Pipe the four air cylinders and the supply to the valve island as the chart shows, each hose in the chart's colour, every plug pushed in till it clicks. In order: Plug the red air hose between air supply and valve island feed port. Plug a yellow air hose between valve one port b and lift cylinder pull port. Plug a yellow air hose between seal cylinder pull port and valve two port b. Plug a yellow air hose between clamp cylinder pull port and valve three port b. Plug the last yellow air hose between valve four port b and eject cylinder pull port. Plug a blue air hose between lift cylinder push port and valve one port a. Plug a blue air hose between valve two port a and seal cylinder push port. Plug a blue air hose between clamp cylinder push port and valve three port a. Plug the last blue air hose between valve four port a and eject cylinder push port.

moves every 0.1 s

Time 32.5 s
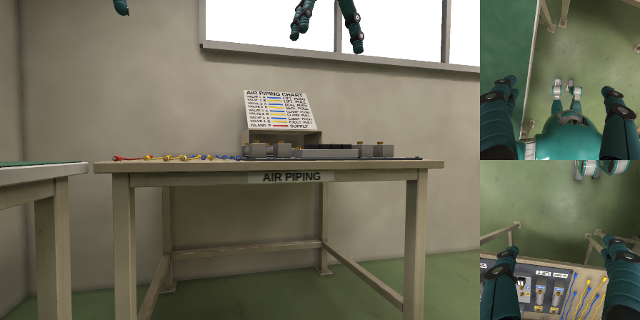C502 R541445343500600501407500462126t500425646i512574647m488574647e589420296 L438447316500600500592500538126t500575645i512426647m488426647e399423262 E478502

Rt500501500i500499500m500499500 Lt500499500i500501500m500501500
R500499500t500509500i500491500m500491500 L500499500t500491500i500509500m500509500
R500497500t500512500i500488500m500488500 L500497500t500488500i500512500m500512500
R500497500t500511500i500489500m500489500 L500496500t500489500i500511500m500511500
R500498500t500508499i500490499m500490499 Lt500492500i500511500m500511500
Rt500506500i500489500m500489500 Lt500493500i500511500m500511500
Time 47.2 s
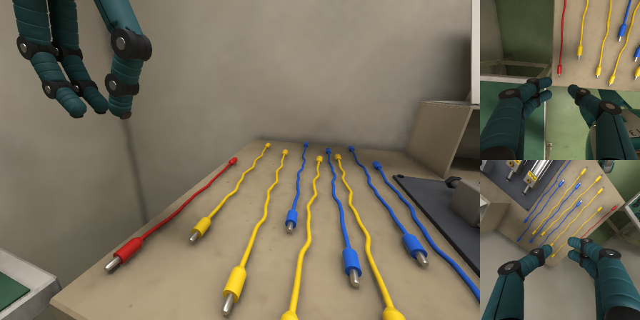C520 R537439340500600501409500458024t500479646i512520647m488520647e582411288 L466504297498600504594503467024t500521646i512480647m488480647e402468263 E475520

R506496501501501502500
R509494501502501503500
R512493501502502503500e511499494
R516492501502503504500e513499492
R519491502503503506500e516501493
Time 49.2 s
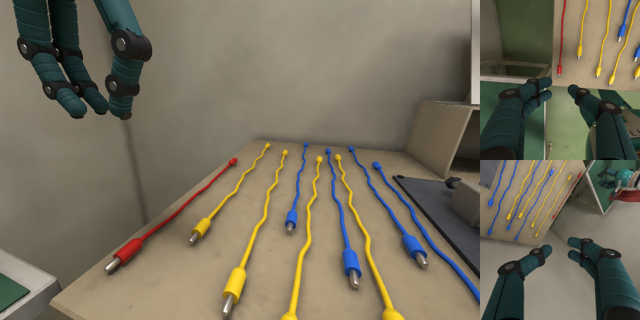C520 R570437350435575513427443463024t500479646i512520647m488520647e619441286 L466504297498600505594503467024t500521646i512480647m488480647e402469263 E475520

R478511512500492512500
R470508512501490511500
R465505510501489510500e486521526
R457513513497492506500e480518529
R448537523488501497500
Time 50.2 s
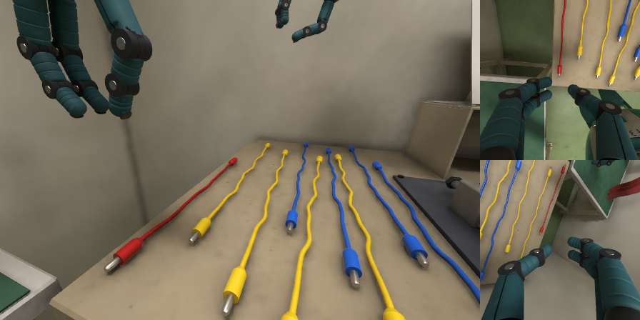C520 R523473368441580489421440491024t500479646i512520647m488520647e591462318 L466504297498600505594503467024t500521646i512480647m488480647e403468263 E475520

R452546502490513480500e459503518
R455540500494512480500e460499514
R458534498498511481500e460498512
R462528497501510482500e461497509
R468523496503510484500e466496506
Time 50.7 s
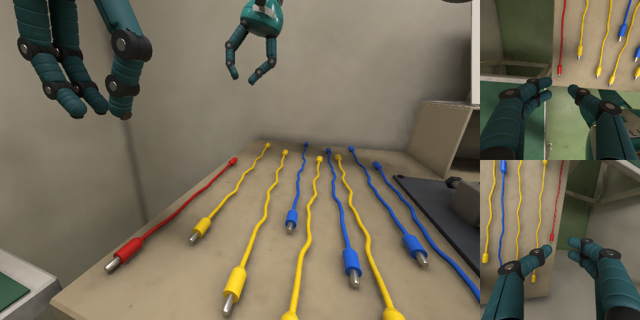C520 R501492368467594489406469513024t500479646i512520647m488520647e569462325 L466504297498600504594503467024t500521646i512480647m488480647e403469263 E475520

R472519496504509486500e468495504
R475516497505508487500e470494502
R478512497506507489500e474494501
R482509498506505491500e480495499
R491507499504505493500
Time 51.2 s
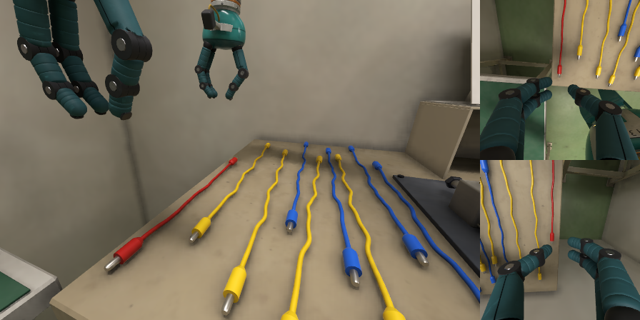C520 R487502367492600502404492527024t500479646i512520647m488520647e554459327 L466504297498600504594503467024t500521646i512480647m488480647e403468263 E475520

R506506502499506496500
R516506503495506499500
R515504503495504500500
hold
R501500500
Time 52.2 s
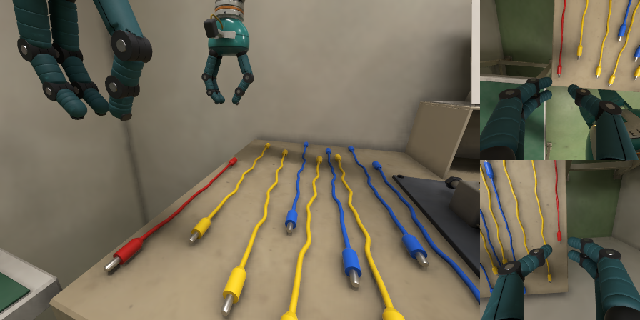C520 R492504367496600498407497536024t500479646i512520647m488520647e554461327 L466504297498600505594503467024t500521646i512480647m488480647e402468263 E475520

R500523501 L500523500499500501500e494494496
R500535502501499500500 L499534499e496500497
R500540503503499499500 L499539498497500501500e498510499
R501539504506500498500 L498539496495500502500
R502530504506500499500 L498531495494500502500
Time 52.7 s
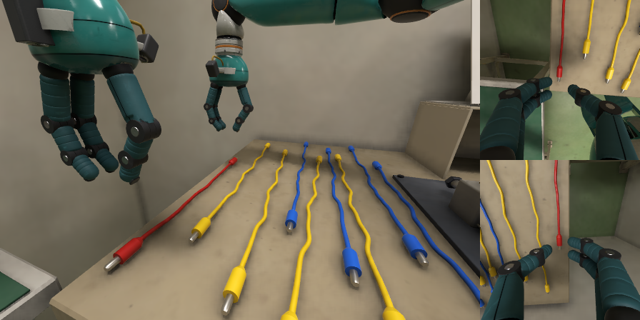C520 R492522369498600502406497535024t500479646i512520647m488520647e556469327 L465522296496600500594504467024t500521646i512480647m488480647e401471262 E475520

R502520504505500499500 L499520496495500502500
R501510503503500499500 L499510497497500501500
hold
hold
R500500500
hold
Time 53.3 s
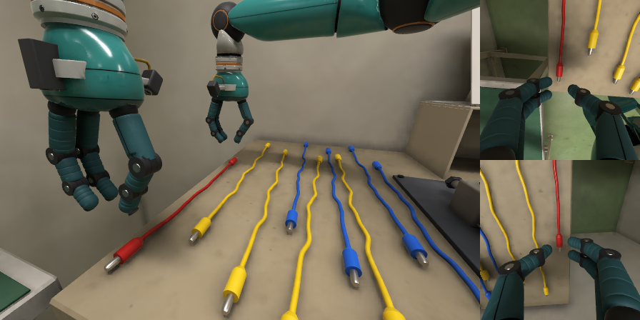C520 R493528370499600507406497534024t500479646i512520647m488520647e557471327 L465528294494600495594504466024t500521646i512480647m488480647e402474263 E475520

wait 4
R500500501
hold
hold
R500501500 L500502501
R500507502 L500510502
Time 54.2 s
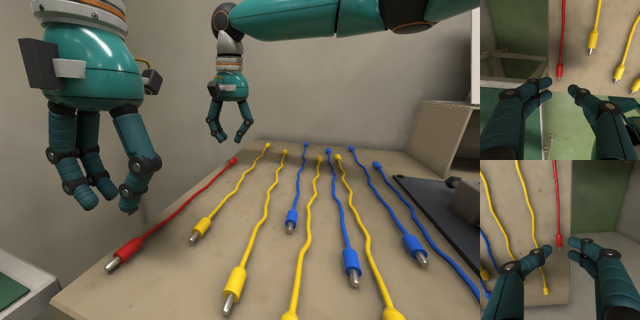C520 R493528371499600507406497534024t500479646i512520647m488520647e557471327 L465528294494600495594504466024t500521646i512480647m488480647e402474263 E475520

R501516504501501500500 L500520503
R501523505 L499528505500501500500
R502525505 L499531506
R501522504e497507499 L499527505
R501519503 L500522503
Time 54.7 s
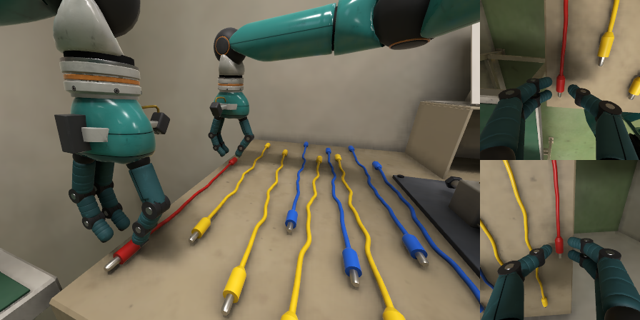C520 R493538373499600508407497535024t500479646i512520647m488520647e555476327 L465540296494600494594504466024t500521646i512480647m488480647e403481262 E475520

R500514501 L500516501
R500512500 L500512499
R500506500 L500505500
Lt500501500
hold
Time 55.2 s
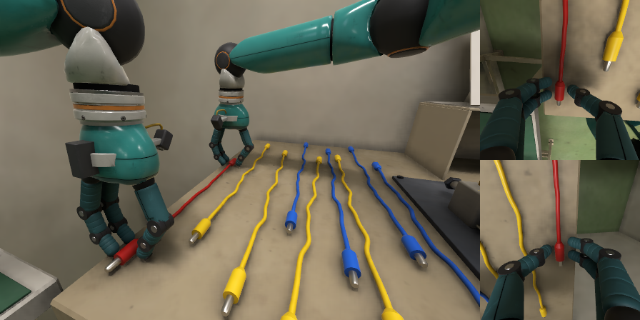C520 R493544373499600508406496535024t500479646i512520647m488520647e555479326 L465546297495600495594503465023t500520645i512480647m488480647e403484262 E475520

hold
Lt500502501
R499501500
hold
R500501501
hold
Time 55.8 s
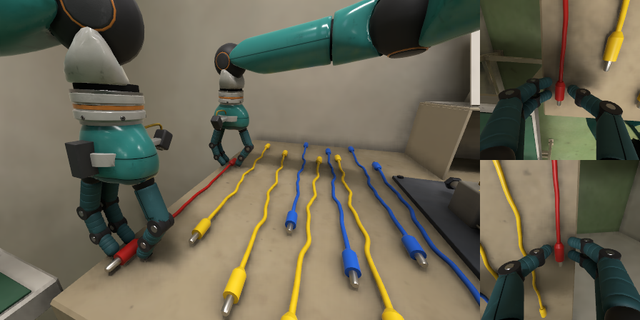C520 R493544373499600508406496535024t500479646i512520647m488520647e555479326 L465546297495600495594503465023t500520645i512480646m488480647e403484262 E475520

Lt500503501
hold
L499502501t500503502
R500501502 L500501501
hold
R500500501 L500502501
Lt500503501
hold
Rt500504500i500495500m500495500 Lt500496500i500504500m500504500
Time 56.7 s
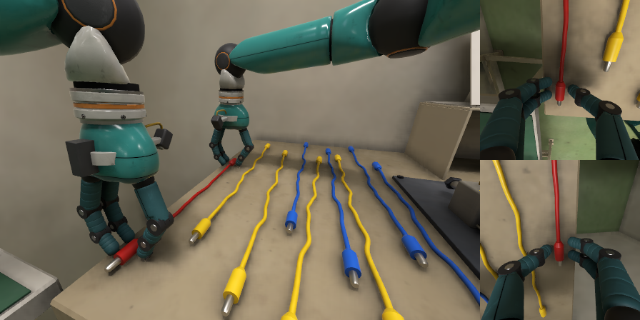C520 R493544374499600508406496535023t500479646i512520647m488520647e555479326 L465546297495600495594503465023t500521646i512480647m488480647e403484262 E475520

Rt500505500 Lt500495500i500505500m500505500
Rt500505500i500495500m500495500 Lt500494500i500505500m500505500
Rt500505500i500494500m500494500 Lt500494500i500505500m500505500
Rt500505500i500495500m500495500 Lt500494500i500505500m500505500
Rt500500499i500494500m500499500 Lt500499500i500505500m500501500
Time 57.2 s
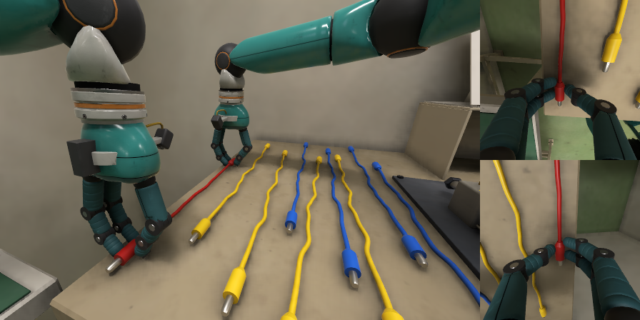C520 R493544374499600508406496535011t500485646i512513647m488514648e555479326 L465546297495600495594503465012t500515646i512487647m488486647e403484262 E475520

R500501500t500506498i500496498m500495498 Li500502500
Rt500517492i500488494m500486494 Lt500488495i500508497m500510496
Rt500523489i500484492m500482492 Lt500477488i500516492m500519492
Lt500469482i500522488m500524488
hold
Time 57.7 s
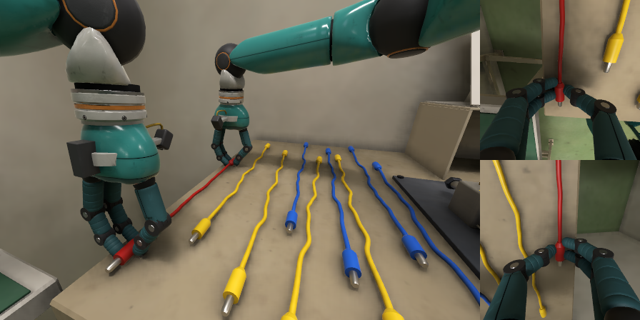C520 R493544374499600508406496535008t500487645i512511646m488513647e555479326 L465546297495600495594503465008t500513645i512489646m488487646e403484262 E475520

hold
Lt500472484
hold
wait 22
R500496500498501500500 L500497500501500500500
R501492500496501502500 L500492500504500499500
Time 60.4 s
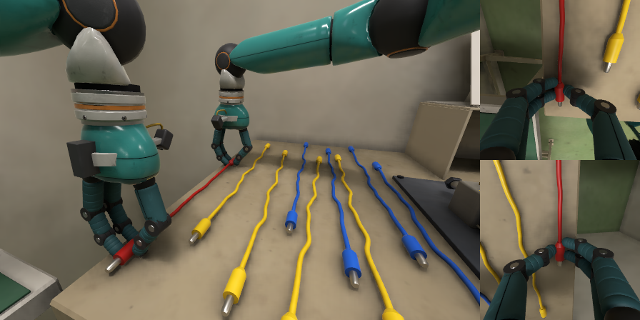C520 R494544374499600507407497536008t500487645i512511646m488513647e554479326 L465546297494600495594504465008t500513645i512489646m488487646e403484262 E475520

R503484500494501504500 L501483502508501498500t500474486i500520491m500521490
R508477500492501506500 L504476503511502498500t500479490i500515493m500517493
R512471501490503509500 L507469505514502500500
R516469501488505511500 L508466507515502500500e497479501
R519469500489506512500 L509465509516502501500t500479490
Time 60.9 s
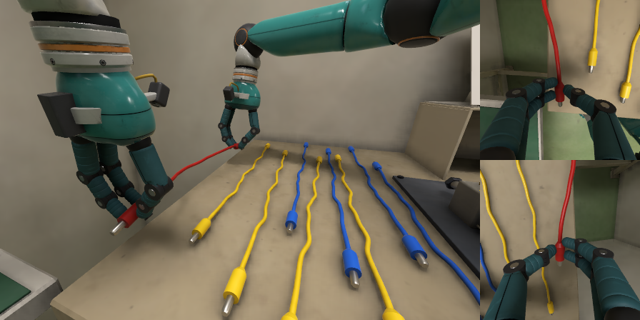C520 R498531373485599492409490541008t500487645i512511646m488513647e560475326 L467532300497599517593509464008t500512645i512488646m488487647e400477261 E475520

R520470500491507513500 L509467509516503502500
R521471500493509514500 L510470509515503503500
R522472500494510514500 L510471510514502503500
R523474499495511513500e537493491 L511473511514501503500
R522474498496512513500 L510474511514501503500
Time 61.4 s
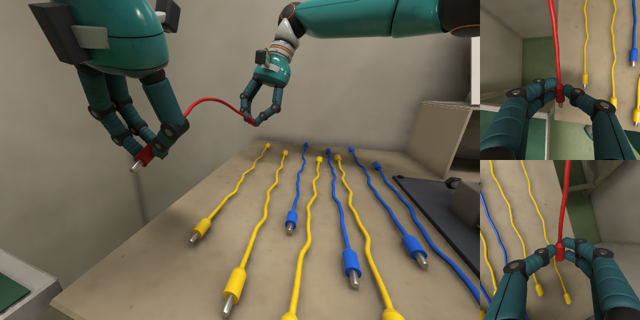C520 R509516373459590485422475558008t500487645i512511646m488513647e578472323 L472516306493590544591524465007t500512645i512489646m488487647e403468264 E475520

R522474498496512514500 L510474511513501503500e511483506
R522474498496511514500 L510474511513501503500e512482506
R521476499496511513500 L510476511513501503500
R519479498497510511500 L508479509512501503500
R514483499498507509500 L506483507509500502500
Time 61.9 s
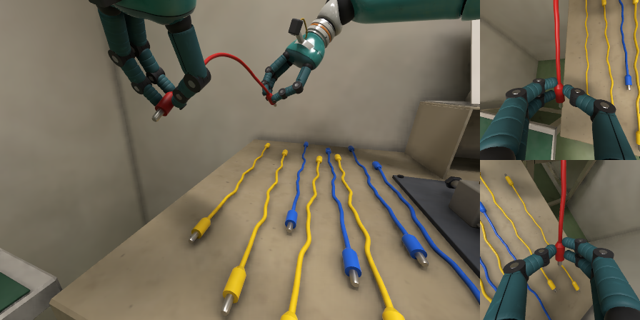C520 R518503372438578490442463573008t500487645i512511646m488513647e596469315 L477503312490578562589536470007t500512645i512489646m488487647e409460267 E475520

R509489499498504506500 L504489505506500502500
R504495500499502503500 L502495503
hold
hold
hold
B499499499
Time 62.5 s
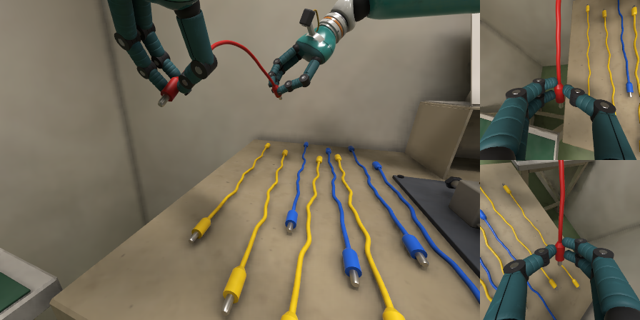C520 R522499372432573492449460576008t500487645i512511646m488513647e600469313 L478499314488573568588540473007t500512645i512489646m488487647e411458267 E475520

B496496493
B490491484
R502500499 B483486475
B477482468
B472479460
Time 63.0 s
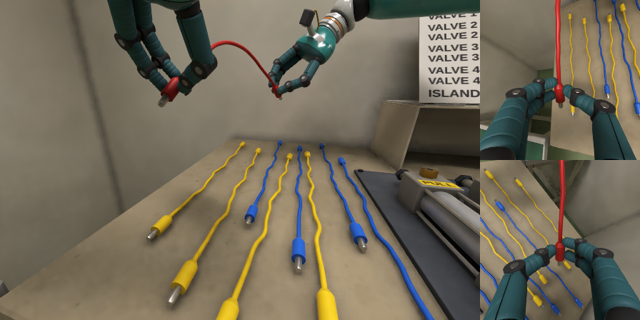C520 R522499372432573492449460576008t500487645i512511646m488513647e600469313 L479499314488573568588540473007t500512645i512489646m488487647e411458267 E475520

B468475453
B464473447
B460470442
B457468438
B455466435
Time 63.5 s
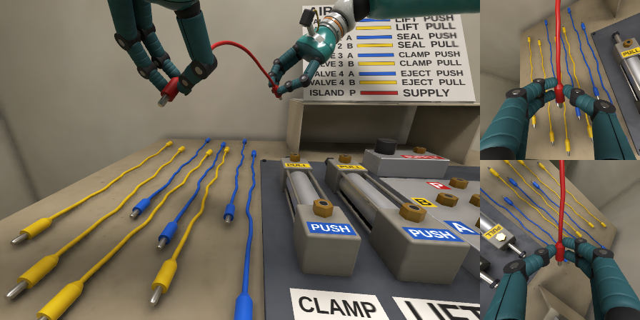C520 R522499372432573492449460576008t500487645i512511646m488513647e600469313 L478499314488573568588540473007t500512645i512489646m488487647e411458267 E475520

B453466433
B452466432
B452466433
B454466434
B455467435
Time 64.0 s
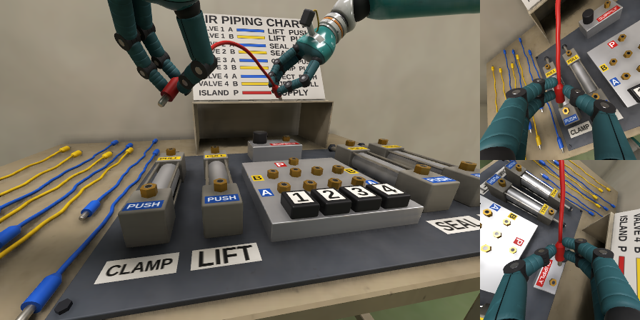C520 R522499372432573492449460576008t500487645i512511646m488513647e594469317 L478499314488573568588540473007t500512645i512489646m488487647e406458266 E475520

B457468438
B461470443
B465473448
B468476454
B473480461
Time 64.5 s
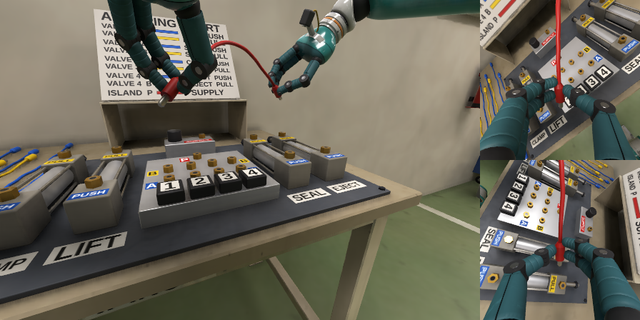C520 R522499372432573492449460576008t500487645i512511646m488513647e596469315 L478499314488573568588540473007t500512645i512489646m488487647e408458267 E475520

B478483469
B484487476
B490492485
B496496493
hold
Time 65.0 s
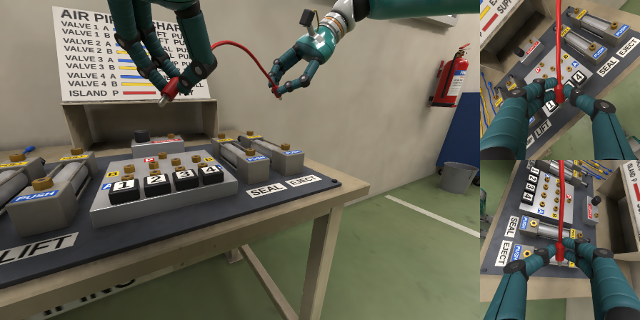C520 R522499372432573492449460576008t500487645i512511646m488513647e600469313 L478499314488572568588540473007t500512645i512489646m488487647e410458268 E475520

hold
hold
hold
R494500500500502501500 L496500501502500500500
R486500500499505503500 L489500504503500499500
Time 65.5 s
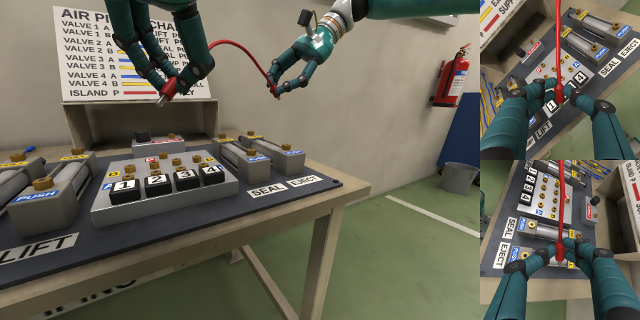C520 R520499372431572494451460577008t500487645i512511646m488513647e600469313 L477499314488571569588540473007t500512645i512489646m488487647e410458267 E475520

R474501500498509506500 L480501508505499498500
R465501501498513509500 L473501511508498498500
R460502501498515510500 L468501512510498498500
R457501500498515511500t500522489i500483492m500482492 L466501513510499498500e470507478
R456501500498515511500t500525487i500481491m500480491 L466501514510499498500e472507477
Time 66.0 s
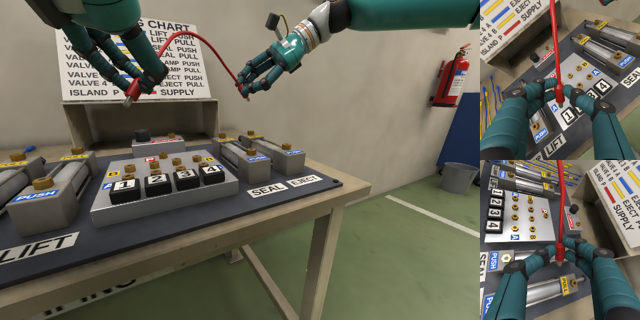C520 R502499373421561507475457587008t500487645i512511646m488513647e599473314 L464499320489562578590540481007t500512645i512489646m488487647e396462259 E475520

R457501501498516511500t500527485i500479490m500477489 L467501514510498498500e474509477
R456501501498516511500t500528484i500478489 L467501513510498498500e475510476
R456502500497516510500 L467501513510499498500e477510475
R458501500497515510500 L468502513510499498500e479510476
R461500500498514510500 L470501512509499498500
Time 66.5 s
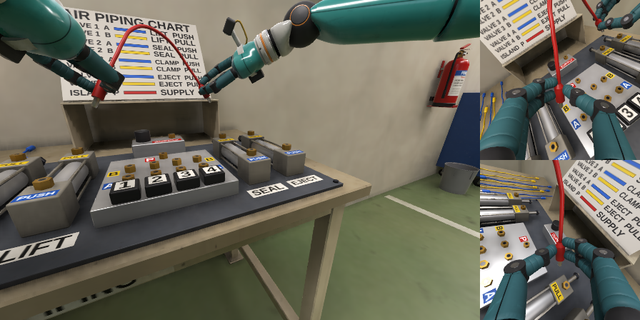C520 R477500374416545531512460591008t500487645i512511646m488513647e591474318 L444500328489546588592538491007t500512645i512489646m488487647e384467246 E475520

R464502500498513509500 L474502512508499497500
R465500500498512509500 L478501512508499497500
R468501504497513509500t500524486i500480490m500479490e473536505 L484503513508499497500e494520490
R474502511495515510500t500522489i500482492m500481492 L497505516509499495500e502531499
R481502518493515511500t500525486i500480490m500479490 L511508519509499493500i500516493e511540508
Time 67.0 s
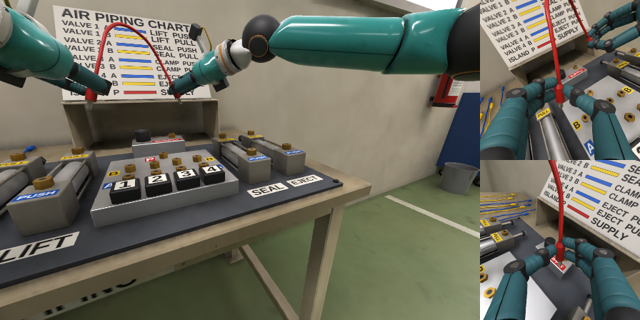C520 R461500376419534547537469587008t500487645i512511646m488513647e578487322 L437501335490534593594533498007t500512645i512488646m488487647e380477239 E475520

R487501521493514511500t500527484i500478489m500477488 L524509521508499491500t500478488i500517492m500519491e521548515
R491503522493514511500m500476488 L530511522508499491500e528553516
R491506522493513511500 L530514523508500491500t500475486i500519491m500521490e532555513
R490509520495511510500t500527484 L525515522509500493500t500473484i500521489m500523488e533553507
R487515518498507509500 L517520521509500495500i500522489e532551499
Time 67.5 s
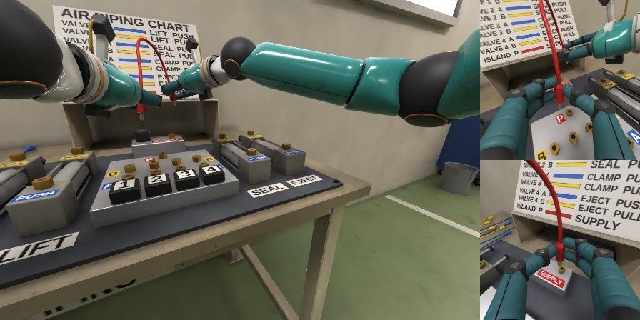C520 R454503389426525562562491578007t500488644i512511646m488513647e564502320 L452508348493520598599517503007t500512644i512489646m488487646e394504246 E475520

R486521516501504508500 L509525521509500497500t500473484e531548492
R486525514504502507500 L503527520508500499500e530544488
R487525511505501506500 L501525517507500500500e528537488
R490519508503501504500 L500519512506500501500e522526491
R493510504502501503500t500524487i500480490m500479490 L500512507e514515494
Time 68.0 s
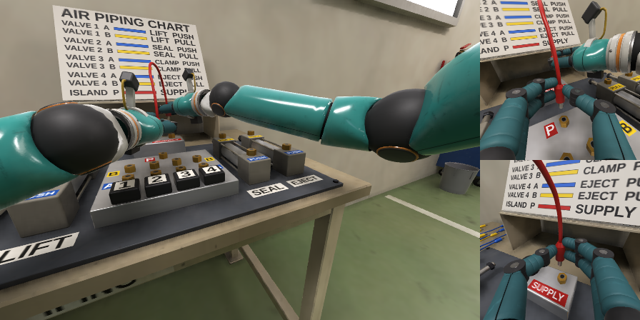C520 R447514395425513565565494576007t500488644i512511646m488513647e553513315 L453519357493508599599515505007t500511644i512489646m488487646e409525242 E475520

R497505502t500519491i500484493m500483493 L500506503t500476487i500519491m500521491
Lt500481491i500515494m500517493
Li500515493
hold
Lt500480490
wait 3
R500500499
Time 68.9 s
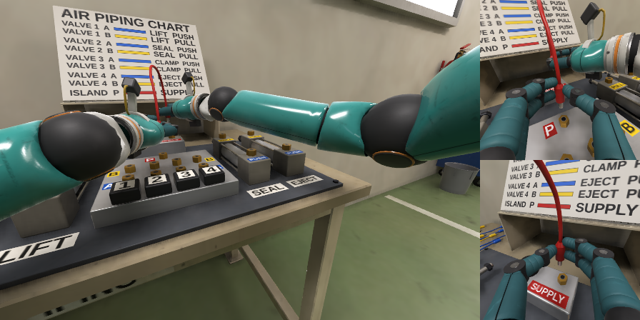C520 R447516395425512565565494576008t500487645i512512647m488513647e551514313 L453520358493507600599515505007t500512645i512488646m488487647e411526241 E475520

hold
hold
hold
R500505500 L500505500
R501511501501499499500 L501510500e508510494
R502516503 L502513500e513515491
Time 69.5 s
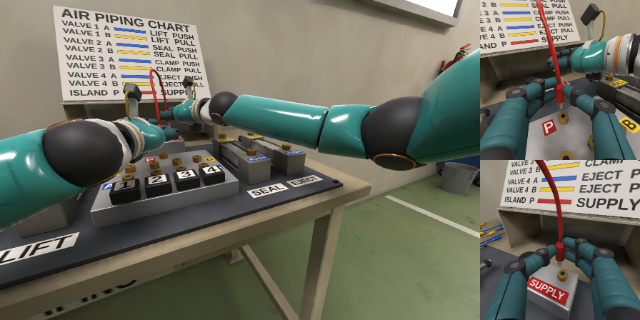C520 R447519395425513565564492576008t500487645i512512647m488513647e551515313 L453523358494507600599515505007t500512645i512488646m488487647e412528240 E475520

R502516503 L502514500501501501500e511513492
R501514502 L501513499e508510493
R501511501 L500511499e508509493
R500508500 L500508500e509508495
R500508500 L500508500e509507495
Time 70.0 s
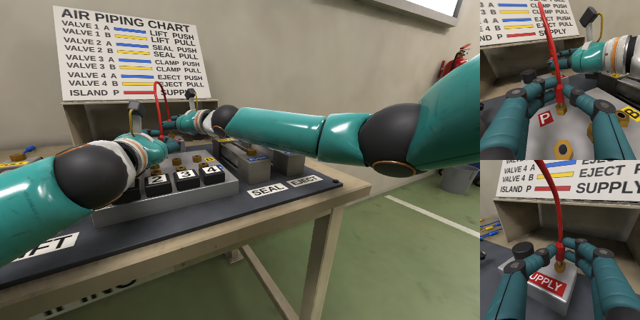C520 R447525396425512565564492576008t500487645i512512646m488513647e550517312 L454529358494506600599516505007t500512645i512488646m488487647e418534236 E475520

L500504500
Rt500522488i500482491m500480490 Lt500479489i500517493m500518492
Rt500522489i500482492m500481491 Lt500476487i500519491m500521490
R500502500t500522488i500482491m500480490 Lt500474485i500521490m500523489
R500503500t500526485i500478489m500477489 L500502500499500500500t500473484i500522489m500524488
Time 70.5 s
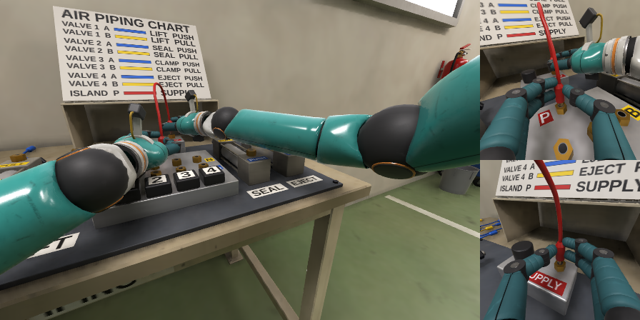C520 R447526396425512565564492576008t500488644i512512646m488513647e550517311 L454529358494506600599516505007t500511644i512488646m488487647e419535236 E475520

R500505499499500499500t500527484i500477488m500476488 L499504499496500499500
R501508499499500498500 L499507499492500499500
R500512500498500497500 L500511499489500500500
R500514500 L500512500489500500500
R500517500498500498500 L499516500491499500500
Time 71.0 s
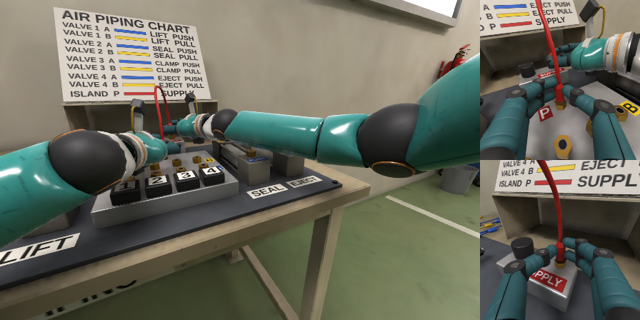C520 R447528396425514565564492576007t500488644i512512646m488513647e549517312 L454531358494518598599516503007t500511644i512488646m488487647e416532239 E475520

R500519500 L499519500
R500516501 L499519500
hold
hold
hold
R500508500 L499506500
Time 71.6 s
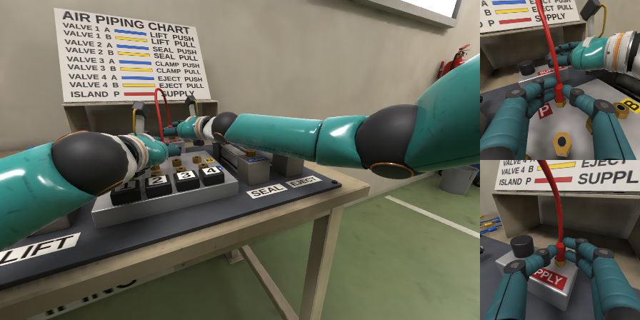C520 R447529397425513564564491577007t500488644i512512646m488513647e549518312 L454532358494519598599516503007t500511644i512488646m488486647e416532239 E475520

R500502500 L499498500
R500501500 L500496500e494494504
R500501500 L500497500
Lt500478488i500518492m500520491
Lm500519491
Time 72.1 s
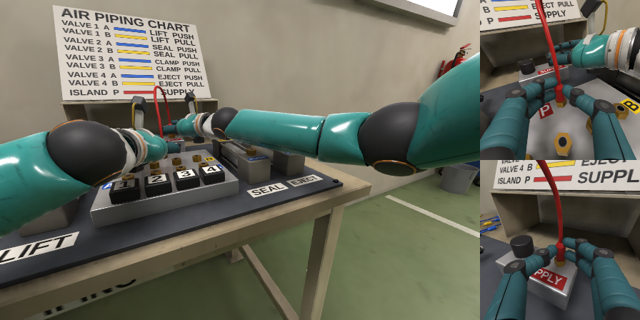C520 R447528396425516564564492576007t500488644i512512646m488513647e550517312 L454531357493522597599516503007t500512644i512488646m488487647e415530240 E475520

Lt500474485i500521490m500522489
L500500500t500473484i500522490m500524488
R499502500 L500502500
R499507500t500524487i500479490m500477489 L500503500
R499512500t500520490i500482492m500481491 L500504500
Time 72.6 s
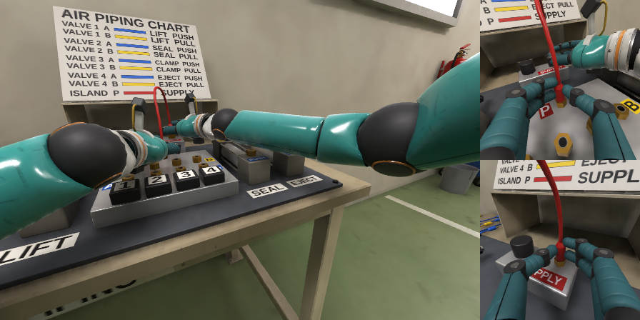C520 R447528396425515564564492576007t500488644i512512646m488513647e550517312 L453531358493521597599516503007t500511644i512488646m488487647e415530240 E475520

R499516500t500523488i500480491m500479490 L500505500
R499519501t500525486i500478490m500477489 Lt500475486i500520491m500522490
Rt500526485i500476489m500475488 L500505500t500474485i500521490m500522489
R500519501 Lt500473484i500522490m500523488
hold
hold
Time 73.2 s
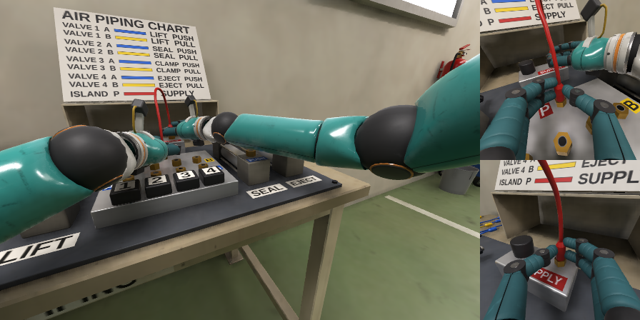C520 R447529397424513564564491577007t500489644i512513647m488514647e549518312 L453532358493521598599516503007t500511644i512488646m488487647e415531240 E475520

R499514501
R499510500
R499505500
R499501500
R499501500
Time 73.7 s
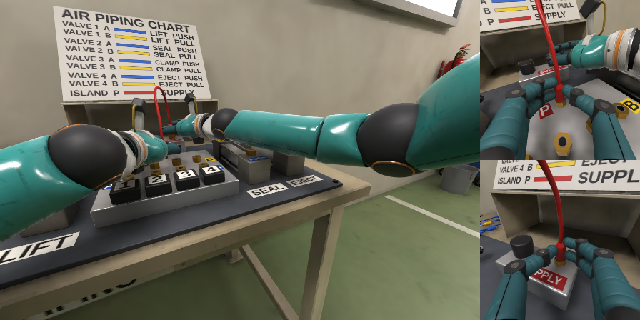C520 R447528396425516565564492576007t500489644i512512646m488514647e550517312 L454531358494521598599516503007t500511644i512488646m488487647e416531239 E475520

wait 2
Rt500523487i500479490m500478489
R499501500t500511494i500490495m500489494 L500505500
Rt500496500i500503499m500501498
Rt500491502i500507500m500506500
Rt500490502i500508500m500506500
Rt500492502i500507501m500506501
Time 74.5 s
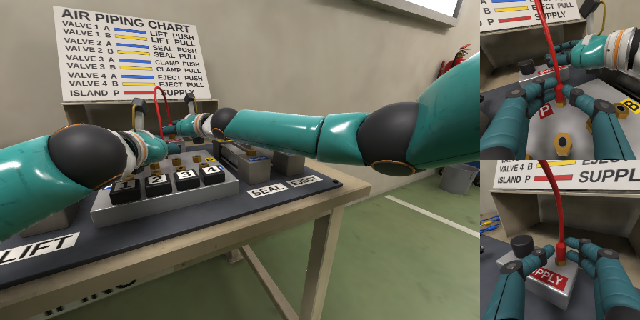C520 R447528396425516564564492576020t500481645i512518646m488518646e550517312 L454531358494521598599516503007t500511644i512488646m488487647e416531239 E475520

Rt500497500i500503500m500502500
Ri500500501
Rt500501500i500499500
hold
R500500500
hold
R502499500499500501500
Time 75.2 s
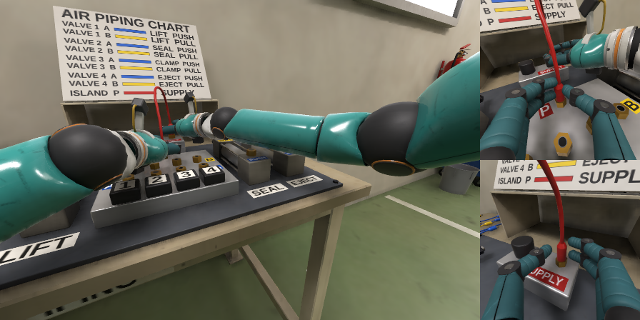C520 R447528396425516564564492576024t500479646i512520647m488520647e550517312 L454531358494521598599516503007t500511644i512488646m488487647e416531239 E475520

R504497499497501502500
R505495498496501503500
R505495497496500503500
R504497499497500502500
hold
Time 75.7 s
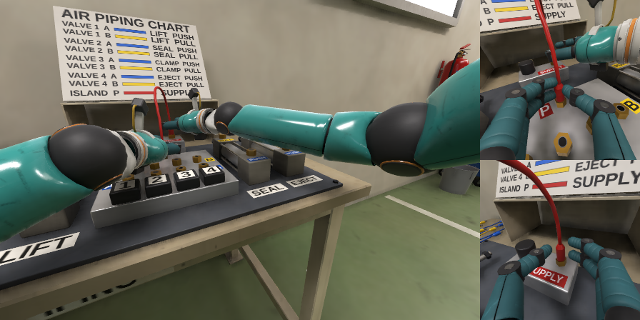C520 R449525395425516564565499576024t500479646i512520647m488520647e553517312 L454531358494521598599516503007t500511644i512488646m488487647e416531239 E475520

R500500500
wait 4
R500501501
hold
R500501501
hold
hold
hold
R499505502
R497508504500501500500
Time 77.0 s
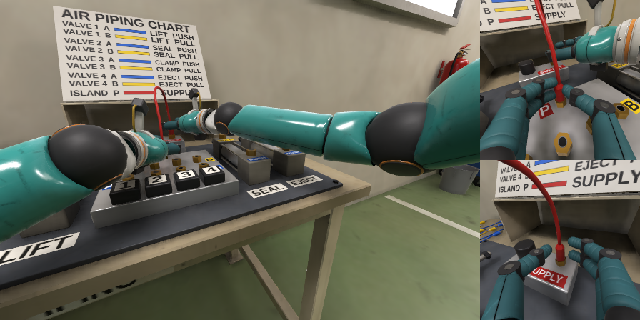C520 R449526395425517564565499576024t500479646i512520647m488520647e553517312 L454531358494521598599516503007t500511644i512488646m488487647e416531239 E475520

R495507505
R494503505
hold
hold
hold
Rt500505500i500495500m500495500
